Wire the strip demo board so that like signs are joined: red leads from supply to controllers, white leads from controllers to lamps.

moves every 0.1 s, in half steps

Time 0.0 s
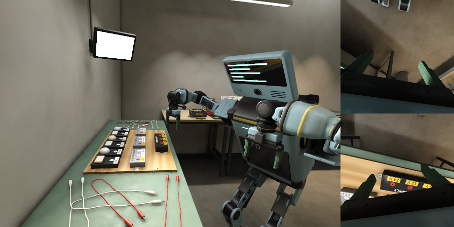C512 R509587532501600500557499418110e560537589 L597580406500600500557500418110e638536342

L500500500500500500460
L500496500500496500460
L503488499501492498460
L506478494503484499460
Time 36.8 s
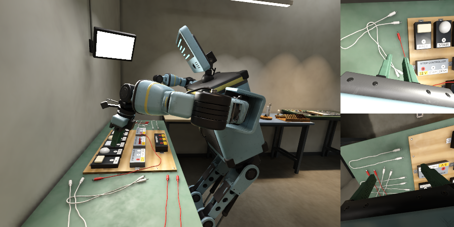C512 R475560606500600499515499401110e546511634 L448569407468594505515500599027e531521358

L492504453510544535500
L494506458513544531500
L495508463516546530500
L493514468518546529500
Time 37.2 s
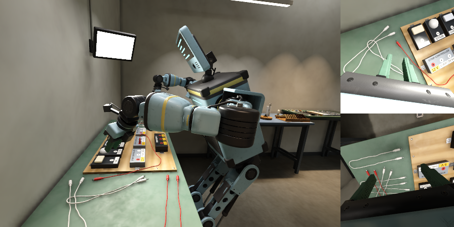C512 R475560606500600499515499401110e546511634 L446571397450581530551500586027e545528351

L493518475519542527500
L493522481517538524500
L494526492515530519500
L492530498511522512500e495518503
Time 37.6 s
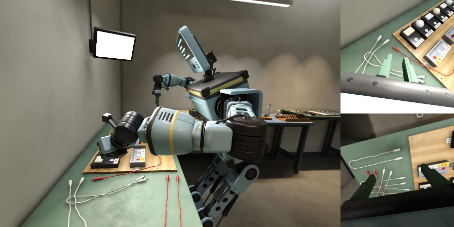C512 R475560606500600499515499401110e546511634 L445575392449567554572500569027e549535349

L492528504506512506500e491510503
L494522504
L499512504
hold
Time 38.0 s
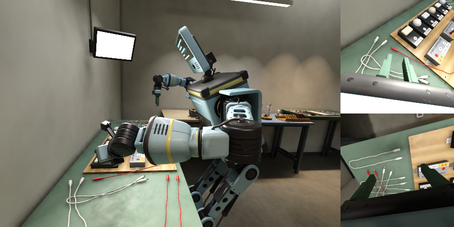C512 R475560606501600499515499401110e546511634 L444580393450564558576500565027e547536350

hold
L499490502498496499500
L499478502498492499500
L499466504498482499500
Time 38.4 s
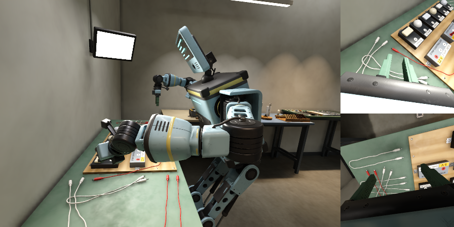C512 R474560606501600499515499401110e546511634 L444579393449564557574500567027e548535350

L498462508499472497500
L495462515499464497500
L495470523499460496500
L497476528499458496500
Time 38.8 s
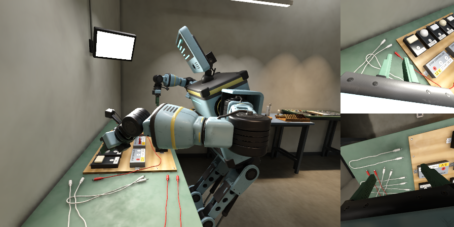C512 R475560606501600499515499401110e546511634 L443570396437566541555500583027e550531349

L497484530499458497500
L498490533497458495500
L497494537499454496500
L496500539499448496500e448506519
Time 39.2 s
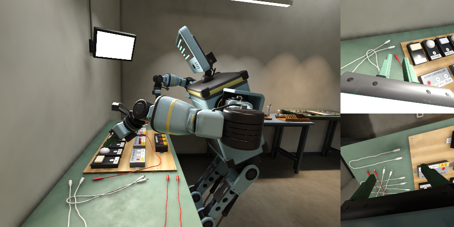C512 R475560606501600500515499401110e546511634 L443568404430569519527500596027e545528351

L495510541499446496500e432508529
L495522541501446496500e423506538
L493544536501446496500e418512545
L492568531501448496500e418522552
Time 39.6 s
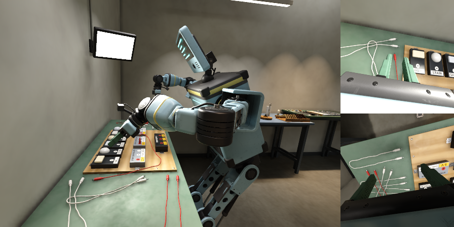C512 R475560606500600500515499401110e546511634 L442573412430571491487500599027e530530358

L489586520501458496500e432528548
L489592509501470498500e452534539
L490586499501484498500e473536525
L492566498501494498500
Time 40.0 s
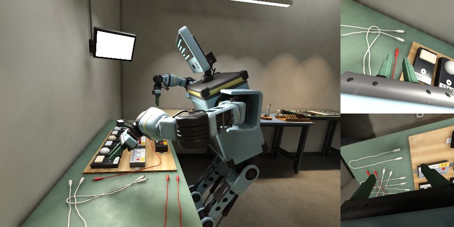C512 R474560606501600499515499401110e546511634 L440589415435572476465501594027e519537367

L494546498
L496526501500500500500
L498512499
hold
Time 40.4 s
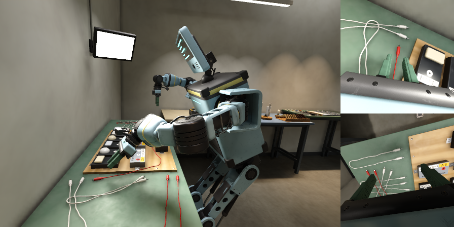C512 R475560606501600499515499401110e546511634 L438598415435572475464501593027e518541368

hold
hold
L490504497
L479510493
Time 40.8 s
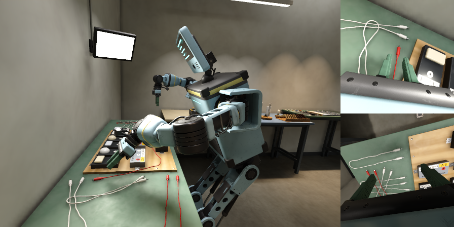C512 R475560606500600499515499401110e546511634 L438598414435572475464501593027e518541368

L465522491502500501500
L457532490
L459540489
L465544491
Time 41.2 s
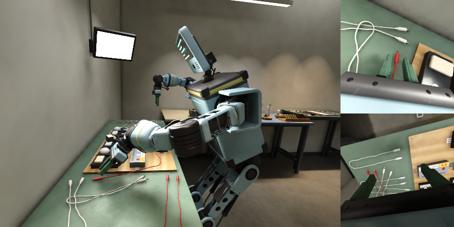C512 R475560606501600499515499401110e546511634 L430605412436572475464500593027e515544371

L477542495e489514515
L489536496
L494522498
L500514500
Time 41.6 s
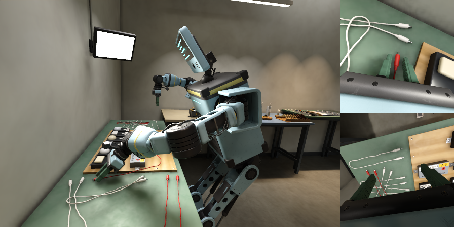C512 R475560606501600499515499401110e546511634 L426612411435572475464500593027e514547374

L500506500
hold
hold
L500506500500500500473
hold
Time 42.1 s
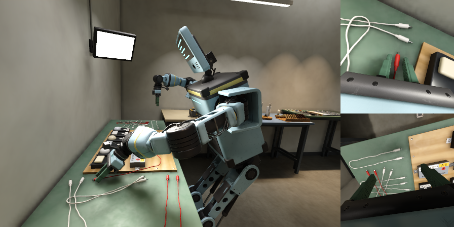C512 R475560606500600499515499401110e546511634 L426612411435572474464500593022e514548374

hold
hold
hold
hold
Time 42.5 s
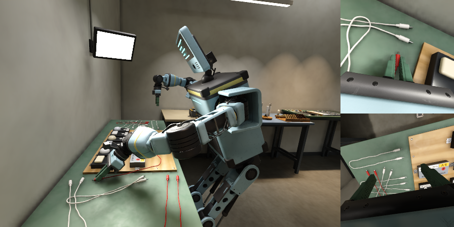C512 R475560606500600499515499401110e546511634 L426612411435571474464500593011e514548374

hold
L499494502
L501478503
L499448502
L503424505501498498500
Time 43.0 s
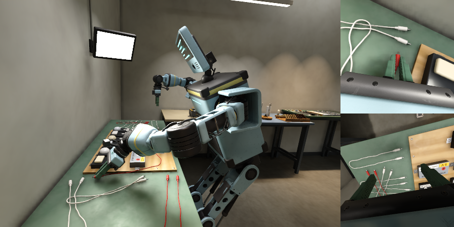C512 R474560606501600499515499401110e546511634 L426608411435572475464500593011e514546373

L508396513504496493500e496442494
L516380522507492485500e489430503
L524374537509488478500e480430517
L535386555512486470500e471436533
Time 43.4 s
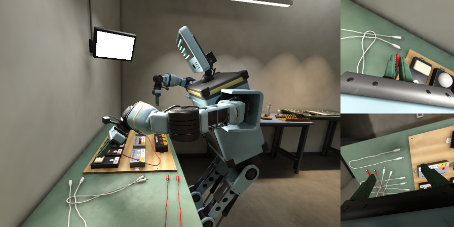C512 R475560606500600499515499401110e546511634 L429587414441577475460499592011e512533373

L543396575517482466500e461440549
L553412590520480462500
L561428605522478463500
L564442615523478461500
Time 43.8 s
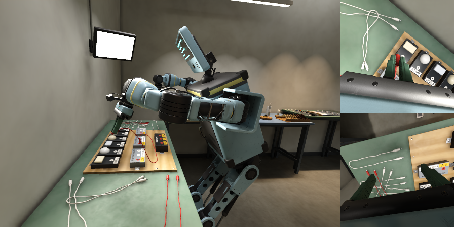C512 R475560606501600500515499401110e546511634 L440564434469593481446499584011e504522384

L568458622525478462500e464470573
L571468628529478463500e472466567
L570474629530478465500
L568484629530478465500
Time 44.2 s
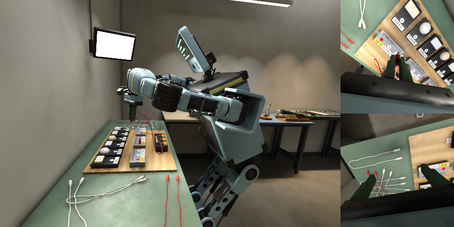C512 R475560606501600499515499401110e546511634 L455556461496600498432499574011e498516399

L567492631531478468500
L567500631535476469500
L567508633537476470500
L566514630536478472500
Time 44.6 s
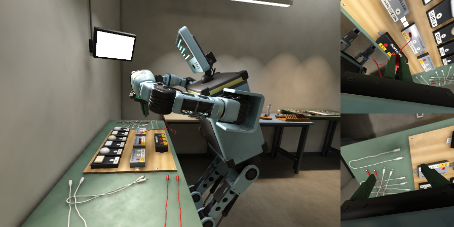C512 R475560606501600500515499401110e546511634 L469556489517596523421500561011e493522410

L563526631538478474500
L560536628540476475500
L555554618541476477500
L546572605540478481500
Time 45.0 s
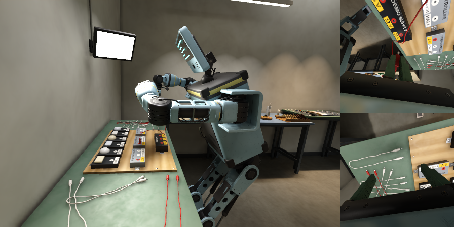C512 R475560606501600499515499401110e546511634 L481562513527584548413501549011e491536417

L535588581531482487500
L524596556522488490500
L511588531512492495500
L506574514
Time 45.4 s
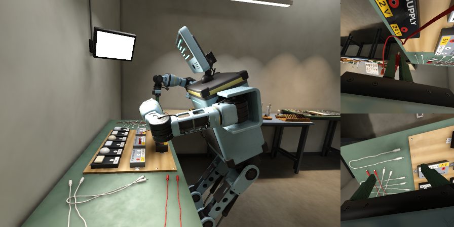C512 R475560606501600499515499401110e546511634 L488580529529569566408501539011e494554419

L501550504501500503500
L499532502
L500516500
hold
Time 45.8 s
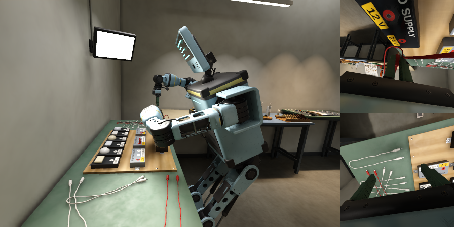C512 R475560606500600499515499401110e546511634 L488590530528569567408500538011e495559420

hold
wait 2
L495504496
L492508491
L492514491
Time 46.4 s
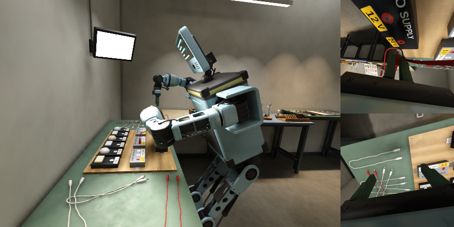C512 R475560606501600499515499401110e546511634 L488591529528569567408500538011e496559419

L494518494
L495520496
L499520497
L500520500
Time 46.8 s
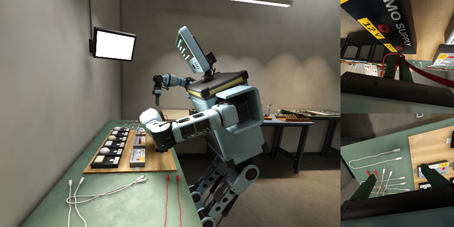C512 R475560606501600499515499401110e546511634 L487595528528569567408500538011e497561419

L500518500
L500514500
L498512499
hold
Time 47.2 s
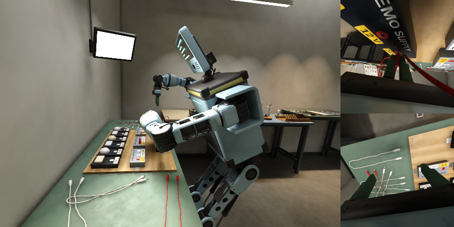C512 R475560606500600499515499401110e546511634 L487597528528568568408500538011e497563419

hold
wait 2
L498512499
L498520499
L498524499
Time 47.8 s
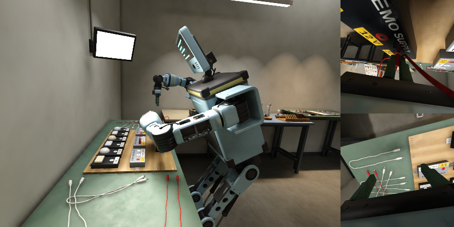C512 R475560606500600499515499401110e546511634 L487598528528568568408500538011e497563419

L498526499
hold
hold
hold
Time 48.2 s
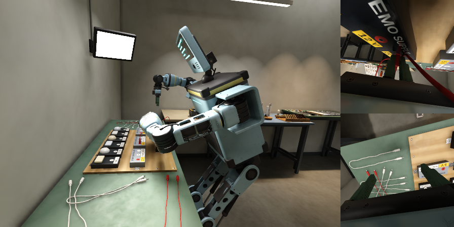C512 R475560606500600500515499401110e546511634 L487599528528567569408499538011e498564419

hold
L498516499
L498510499
L498502499
L498498499
L498496499
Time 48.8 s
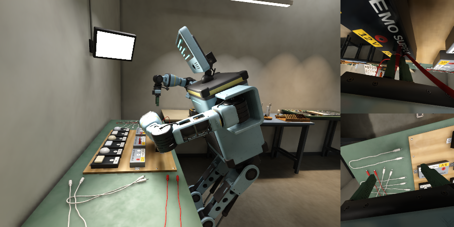C512 R475560606501600499515499401110e546511634 L487599528528568567408500538011e497563419

hold
hold
L500500500
hold
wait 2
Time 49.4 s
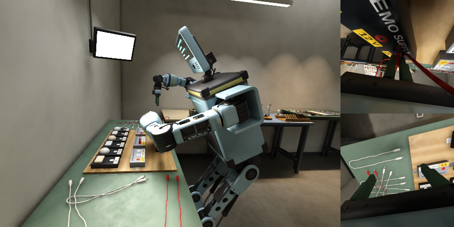C512 R475560606500600499515499401110e546511634 L487599528528569567408500538011e497563419

L500500500500500500516
hold
hold
hold
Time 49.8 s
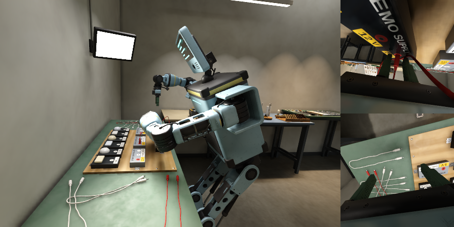C512 R475560606501600499515499401110e546511634 L487599528528569567408500538027e497563419

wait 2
L496490492
L493476481
L488458465
L483446448
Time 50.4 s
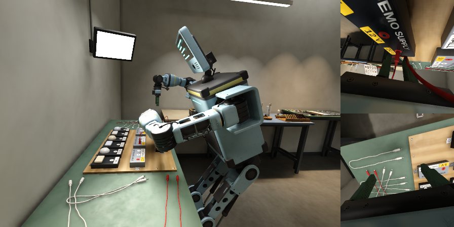C512 R475560606501600499515499401110e546511634 L485594524527569567408500538027e497561415

L475434421
L472430399
L471436381495502503500
L473448374488506505500
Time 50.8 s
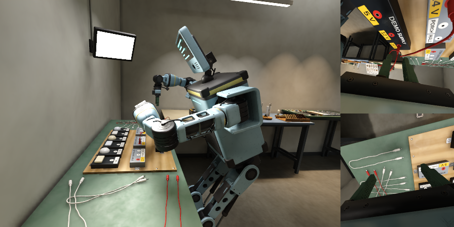C512 R475560606501600499515499401110e546511634 L480581508527569567407500538027e499553400

L473460368483508507500
L474470364479510508500
L475476360476510509500
L476482358475510511500
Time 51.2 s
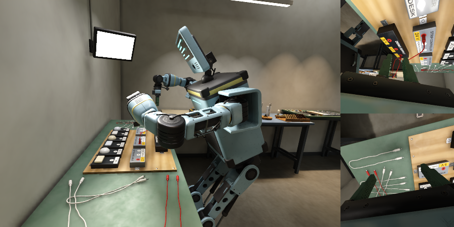C512 R475560606500600499515499401110e546511634 L474572475526580554410500544027e504543385

L476486358475512511500
L476490358475512513500
L475492355474512515500
L475496355474512515500
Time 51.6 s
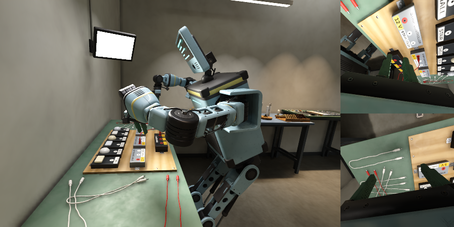C512 R475560606500600499515499401110e546511634 L469569444521590537414500551027e512537373

L475498355474512515500
L473500355474512517500
L473502355473512519500
L473504353473512519500
